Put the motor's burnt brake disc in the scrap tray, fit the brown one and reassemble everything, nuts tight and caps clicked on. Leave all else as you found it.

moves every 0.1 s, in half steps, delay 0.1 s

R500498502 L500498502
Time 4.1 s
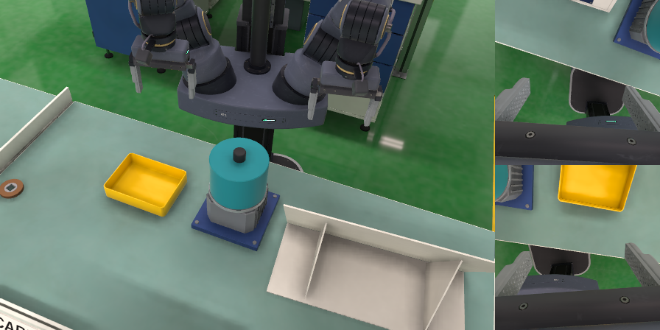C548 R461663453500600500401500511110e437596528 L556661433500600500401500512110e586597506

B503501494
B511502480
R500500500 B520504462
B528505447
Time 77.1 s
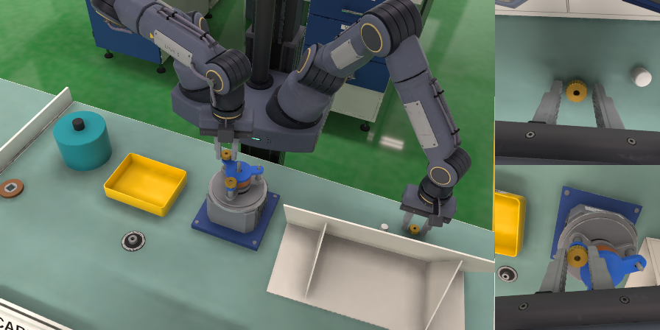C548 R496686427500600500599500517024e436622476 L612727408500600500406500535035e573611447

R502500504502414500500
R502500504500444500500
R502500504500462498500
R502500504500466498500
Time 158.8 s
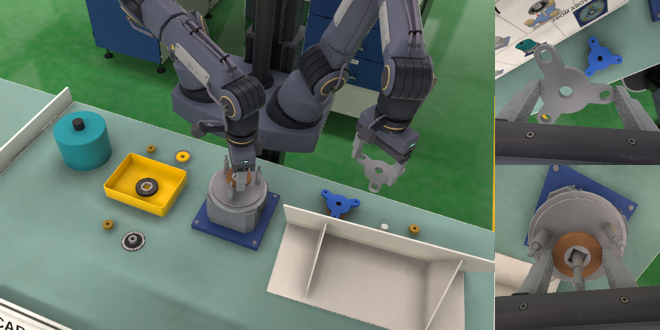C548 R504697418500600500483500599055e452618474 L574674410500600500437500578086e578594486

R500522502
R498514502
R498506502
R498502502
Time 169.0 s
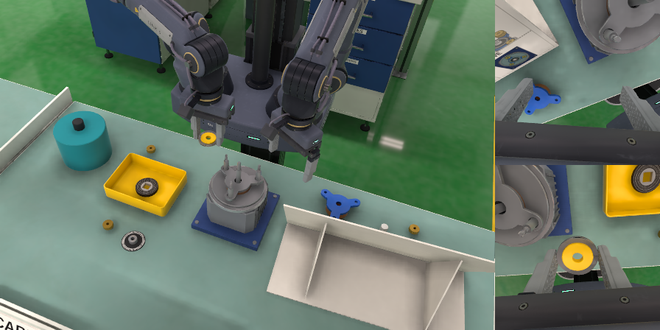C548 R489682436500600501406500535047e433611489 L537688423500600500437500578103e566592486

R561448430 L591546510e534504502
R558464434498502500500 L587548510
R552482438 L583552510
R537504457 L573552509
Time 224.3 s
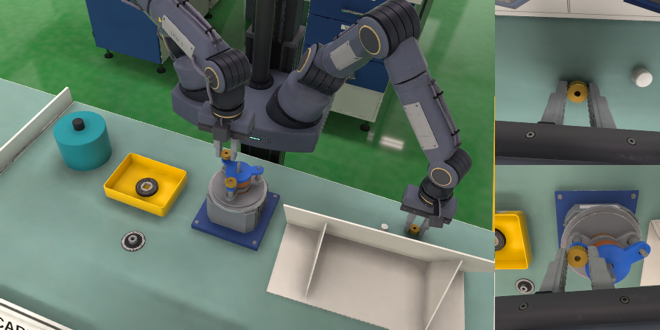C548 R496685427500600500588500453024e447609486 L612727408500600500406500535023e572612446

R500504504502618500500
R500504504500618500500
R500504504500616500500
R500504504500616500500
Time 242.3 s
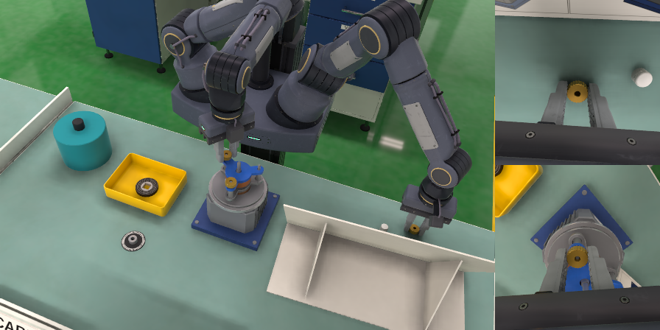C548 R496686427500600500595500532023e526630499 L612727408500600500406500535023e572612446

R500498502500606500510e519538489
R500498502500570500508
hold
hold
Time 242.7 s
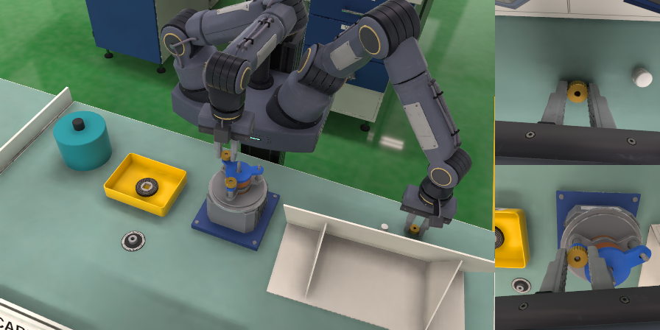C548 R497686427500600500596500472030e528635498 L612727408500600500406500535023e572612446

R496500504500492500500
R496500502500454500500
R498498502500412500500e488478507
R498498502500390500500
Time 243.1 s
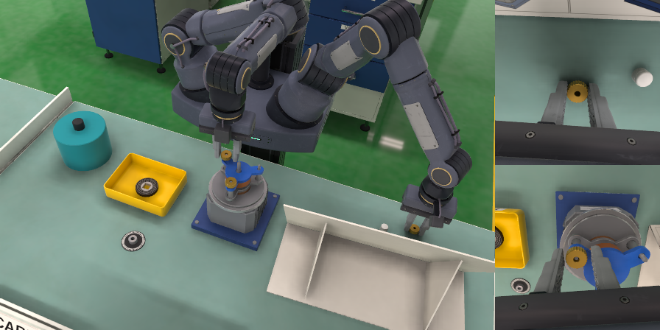C548 R497686427500600501600500493031e527633499 L612727408500600500406500535023e572612446

R498498504498386500500e485472509
R498498504500386498500
R498498502500384500500
R498498502500382500500e476468506
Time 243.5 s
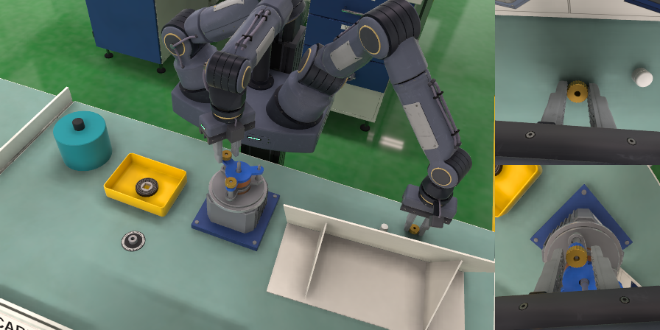C548 R497686427500600501573499569031e522625501 L612727408500600500406500535023e572612446

R498498502500386500500
R498498502500386500500e474470506
R498498502500386498500
R500498504500384498500e470468504
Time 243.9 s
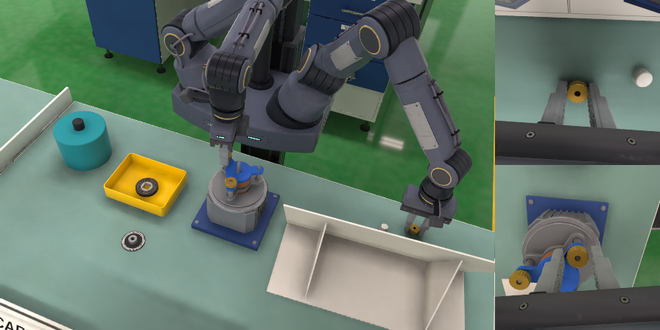C548 R496686427500600500498500600031e517619502 L612727408500600500406500535023e572612446

R500498502500386500500
R500498502498384500500
R498498502500384500500e462472503
R498498504500384500500
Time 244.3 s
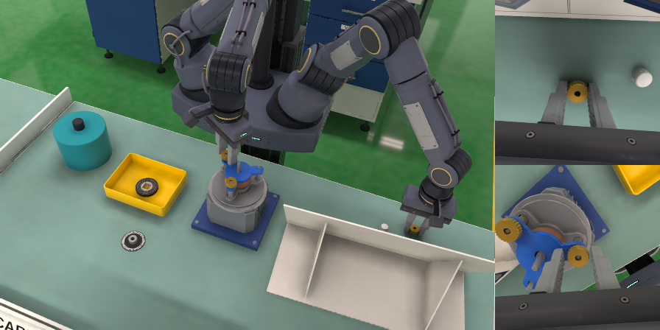C548 R497686427500600500424500565031e509612503 L612727408500600500406500535023e572612446

R500498502500386500500e464476498
R498498502500386500500
R498500502500386500500
R498498504500386498500e460480497
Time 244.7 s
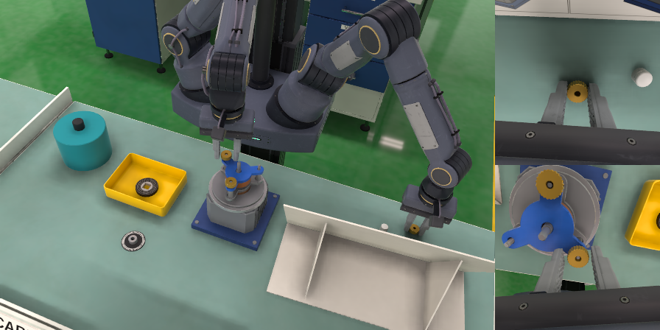C548 R497686427500600500400500498031e503608502 L612727408500600500406500535023e572612446

R498498504500386498500
R500498502500384500500
R500498502500384500500e459488493
R498498502498386500500
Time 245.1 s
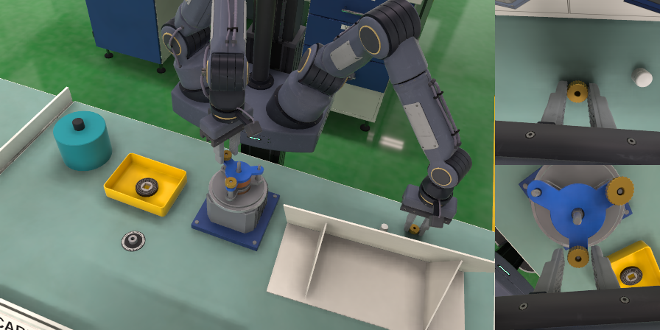C548 R497686427500600501443501418031e492603501 L612727408500600500406500535023e572612446

R498498502498386500500
R498498502500386500500e461492491
R498500502500384500500
R500500504500384500500
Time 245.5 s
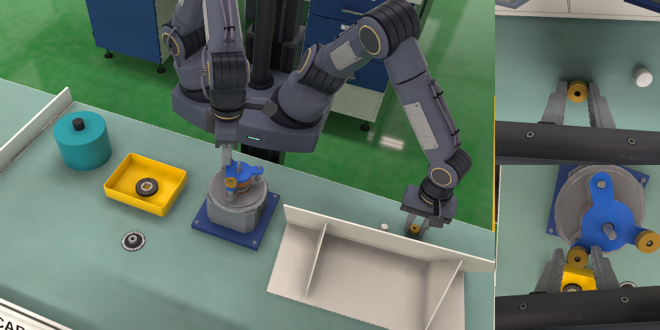C548 R497686427500600500522500402031e483601499 L612727408500600500406500535023e572612446

R500498504500386500500e465496490
R498498502500386498500
R498498502500384498500e467500488
R498498502500384500500
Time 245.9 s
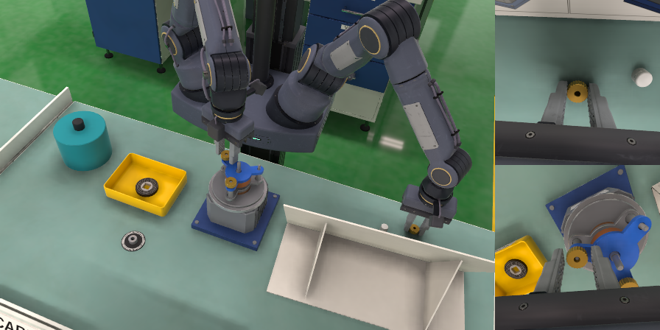C548 R497686427500600500581500442031e477601498 L612727408500600500406500535023e572612446

R500498504500390500500
R498500502500412500500
R498500502500442500500e463504486
R500500504500456500500e442510478
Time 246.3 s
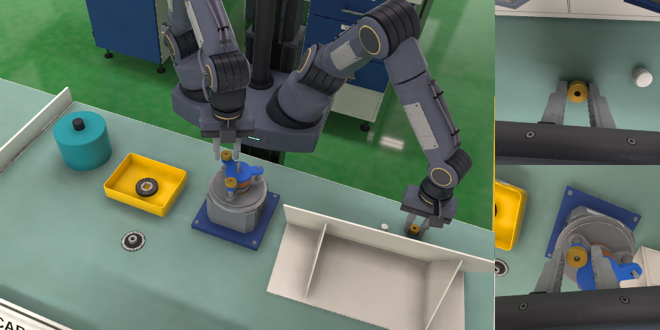C548 R496686427500600501598500519031e468601495 L612727408500600500406500535023e572612446

R498500504500458498500e418522465
R498500502500460498500e407534456
R498496502500470500500e425532463
R500496502498486500500
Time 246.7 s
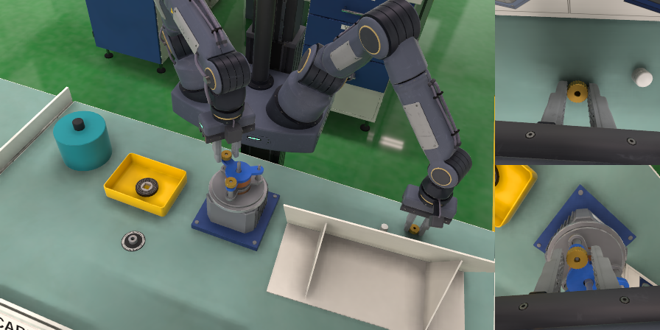C548 R496687427500600501588500547031e451606488 L612727408500600500406500535023e572612446

hold
R502498504500500498469
hold
hold
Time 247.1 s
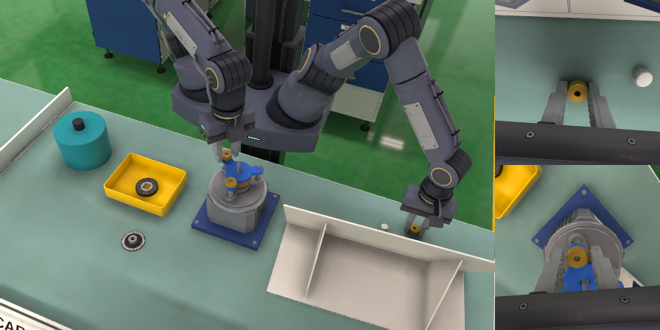C548 R497686427500600500587500550031e450607487 L612727408500600500406500535023e572612446

hold
hold
hold
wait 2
R500500504500546500500
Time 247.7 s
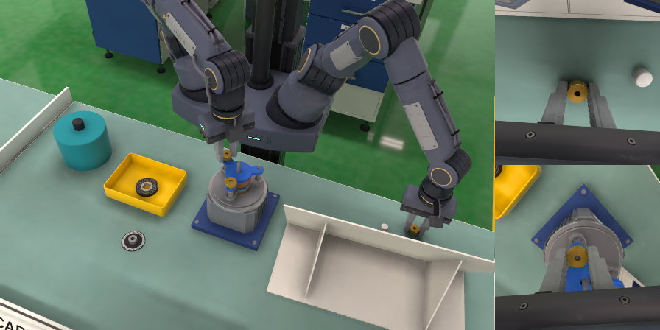C548 R496686427500600500587500550024e450607487 L612727408500600500406500535023e572612446

R500500504500592500500
R500500504500614500500
R500500504500616500500
R500500504500616500500
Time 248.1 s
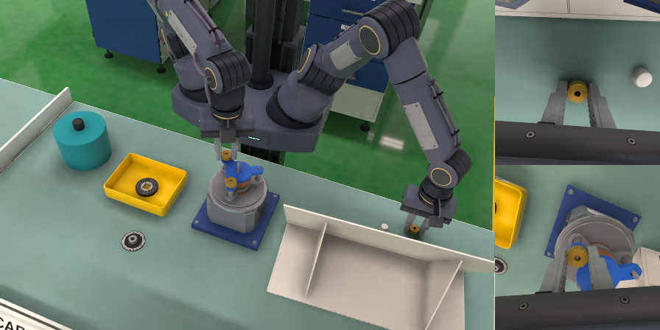C548 R496686427500600500599500489024e455605490 L612727408500600500406500535023e572612446

R500500504500616500500
R500498504500618500500
R500498504500616500500
R500498504500618500500
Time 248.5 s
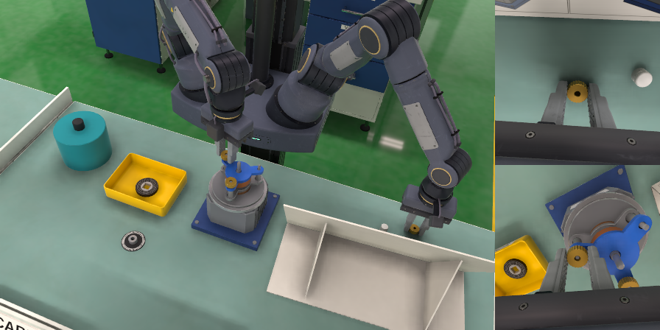C548 R496686427500600500559500420024e460603492 L612727408500600500406500535023e572612446

R500498502500618500500e535494512
R500498502500618500500
R500498502500614500500
R500498502500616500500
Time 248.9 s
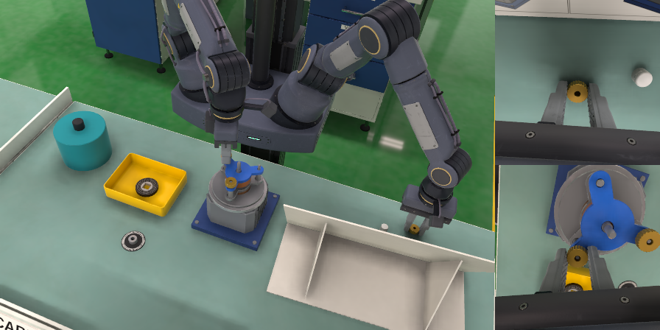C548 R496686427500600500489500401024e465602494 L612727408500600500406500535023e572612446

R500498502500616500500
R500498502500616500500e537496510
R500498502500616500500
R500498502500614500500
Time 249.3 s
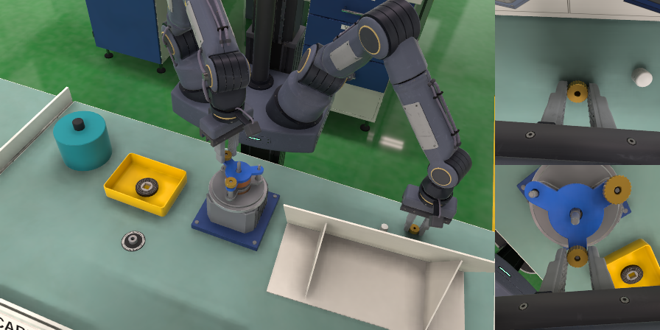C548 R496686427500600500413500450024e473600497 L612727408500600500406500535023e572612446

R500498502500616500500
R500498502500614500500
R500498502500616500500e543504511
R500498502500616500500
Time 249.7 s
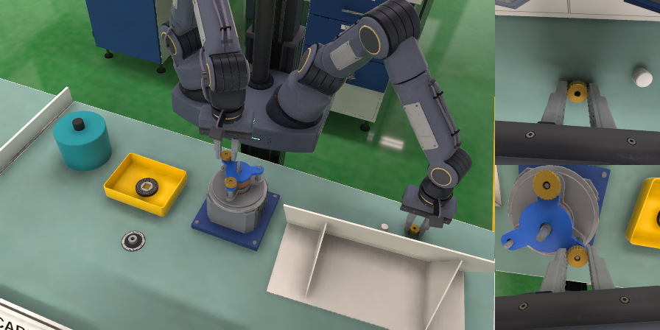C548 R496686427500600500405500530024e481601499 L612727408500600500406500535023e572612446

R500498502500618500500
R500498502500616500500
R500498502500618500500
R500498502500614500500
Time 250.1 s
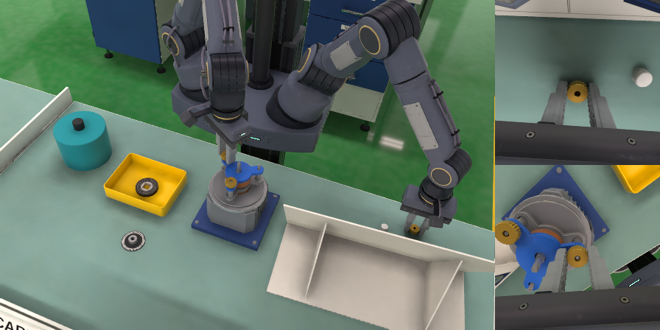C548 R496686427500600500459500591024e489602501 L612727408500600500406500535023e572612446

R500498502500616502500e551518507
R500498502500614502500
R500498502500616500500
R500498502500618500500
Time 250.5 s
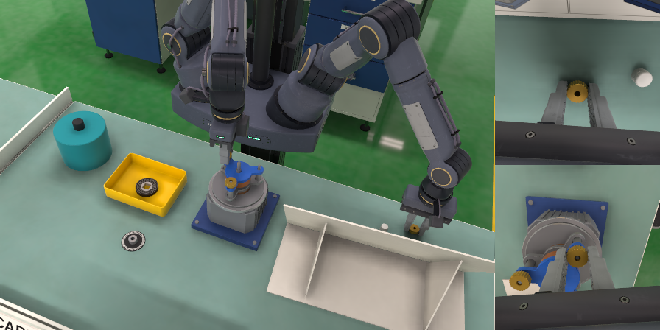C548 R496686427500600500540500592024e498606502 L612727408500600500406500535023e572612446

R500498502500618500500
R500498502500616500500
R500498504500610500500e546528501
R500498504500572500500
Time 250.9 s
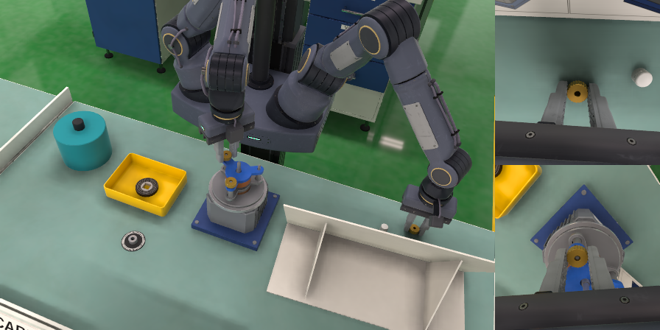C548 R496686427500600500595500532024e507610502 L612727408500600500406500535023e572612446

R500498504500528500500
hold
hold
R500498504500500500510
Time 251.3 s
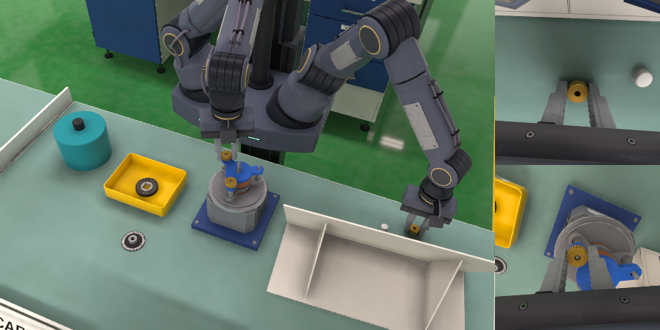C548 R496686427500600500599500511023e509611503 L612727408500600500406500535023e572612446

hold
hold
hold
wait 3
R498486502 L500488502
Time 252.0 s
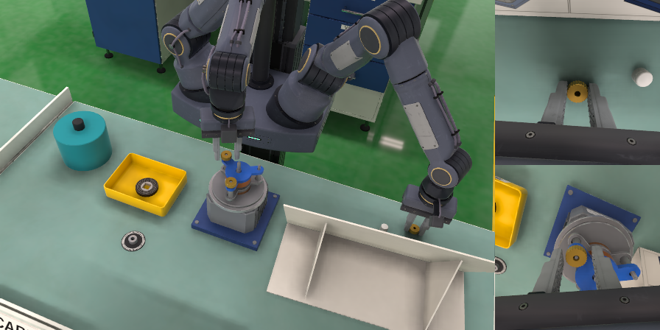C548 R497686427500600500599500511033e509611503 L612727408500600500406500535023e572612446

R498470502 L498478502
R498456504 L498464502e491486515
R492452501500494500503 L496454502498494500500e485482521
R465472482500458500500 L482438505500468500500
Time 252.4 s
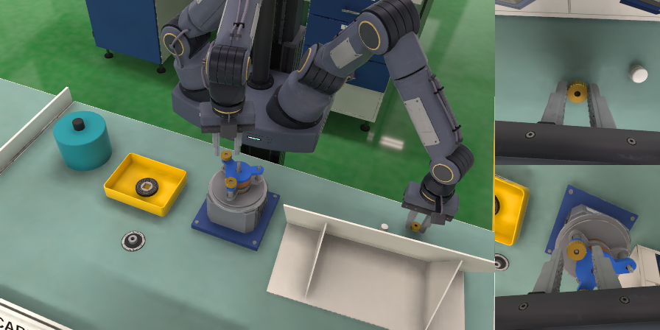C548 R497680427500600500599500512033e506610504 L612722408500600500406500534023e571609449

R435502464500420500500 L462428507500440500500
R413526452500400500500 L438428508500424500500
R408538450500394498500 L423434511500422500500e435468544
R406546448500392498500 L411440514500420502500e425474543
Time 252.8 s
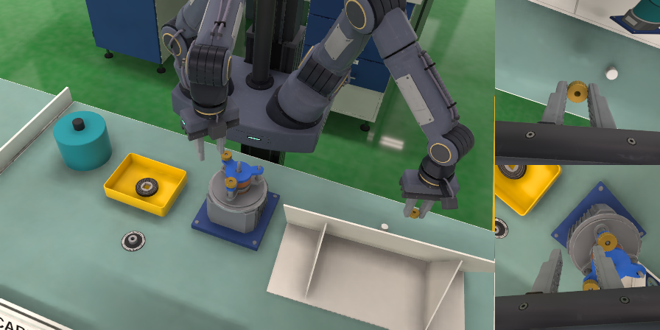C548 R483681419500600501578500563036e493608493 L603708409500600499400500492023e560601459

R410550450498394500500 L407446512500420502500
R410554450498394500500 L405450512500420502500
R412556450498394500500 L405454512502420500500
R413560452500394500500e430542439 L403458515502420500500e394512533
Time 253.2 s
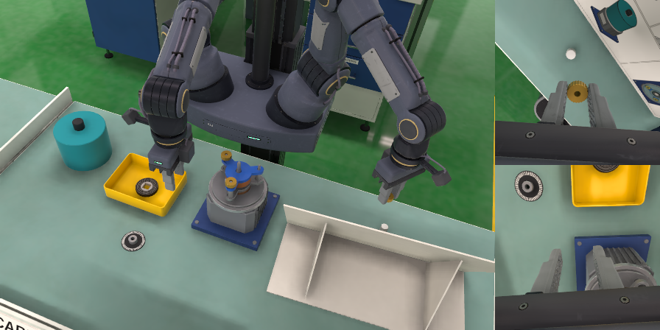C548 R464692408500600501512499599036e477613480 L584697411500600499421500439023e542599468

R417562453500394500500e432548442 L401458513500420500500e390520533
R425564459500392500500e434548448 L399460513500420502500e392528537
R440560466498392498500e439544458 L399462515500420502500e396534537
R460554479498392498500 L399464515500420502500e400542537
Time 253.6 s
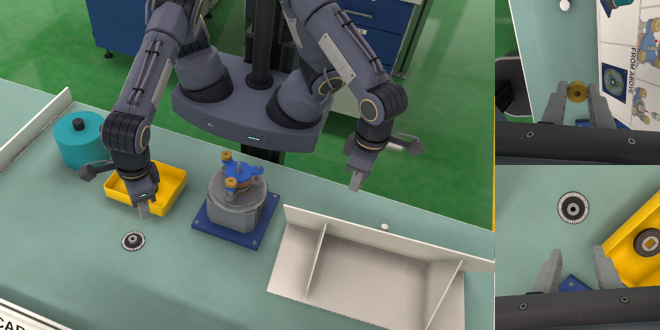C548 R448705398500600501440499580036e464623469 L564689414500600500467500406023e519604476

R477540489498402500500 L403466515500422502500
R490524495498436500500 L399468513500420502500
R498508500500474500500 L399470513500420502500
L401472513500422502500
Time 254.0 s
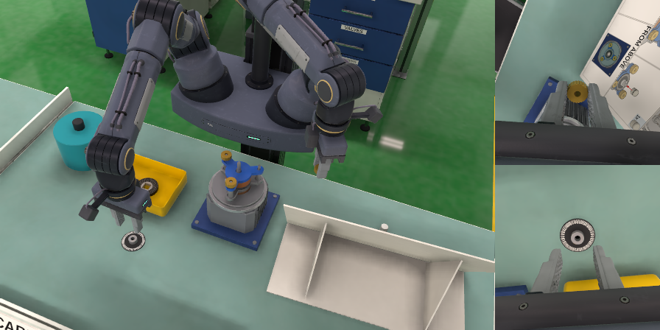C548 R443713395500600500406500535036e459626467 L543682416500600499524499403023e501614485

L403474515500422502500
R500498502 L407478512502420502500e443562522
L419484511502420500500
L436494508500420500500e473536514
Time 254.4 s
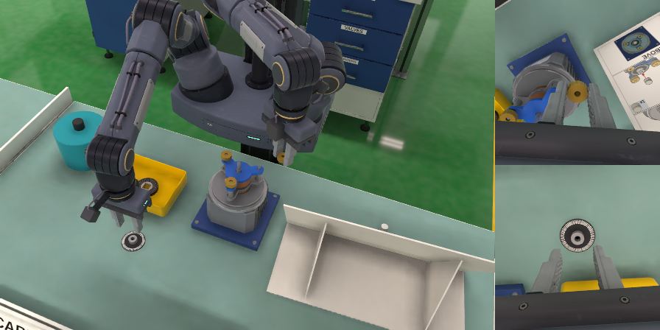C548 R443713395500600501406500534036e459626467 L523677419500600500573500431023e490626491

L456500507500426502500e487516513
L478502505500452502500e494508504
Le496506498
L500500500
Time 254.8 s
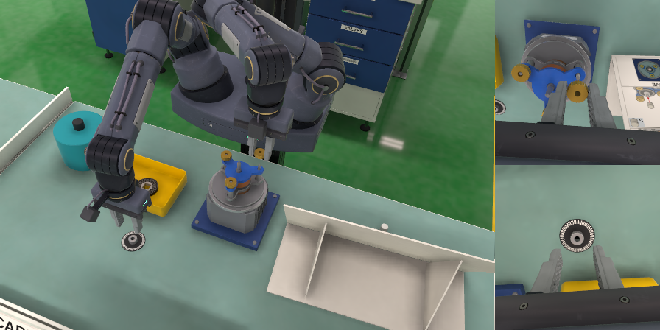C548 R443713395500600500406500534036e459626467 L515677420500600500594500467023e488629493

hold
L502498502500498500500
L502498502
R502498502
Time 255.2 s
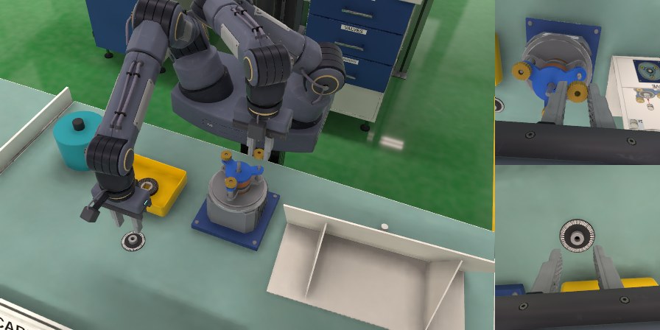C548 R443713395500600500406500535036e459626467 L515677420500600500595500468023e488629493

R504498500
hold
hold
hold
